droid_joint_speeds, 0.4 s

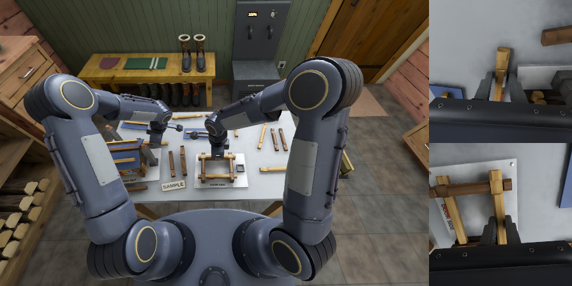R joints -27 44 2 108 -29 42 -37, 400 -20 51, 0 0 -100, 100 -1 0, 16. L joints 5 47 7 96 -60 56 -49, 501 270 17, 1 34 -94, -100 5 0, 29. Torso joints 424. Base. Camera 44 -1 692, 55 -1 -83, -2 -100 0

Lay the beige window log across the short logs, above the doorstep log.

[0.00, 0.00, 0.00, 0.00, 0.00, 0.00, 0.00, 0.72, 0.00, 0.00, 0.00, 0.00, 0.00, 0.00, 0.00, 1.00, 0.000, 0.000, 0.000, 0.000]
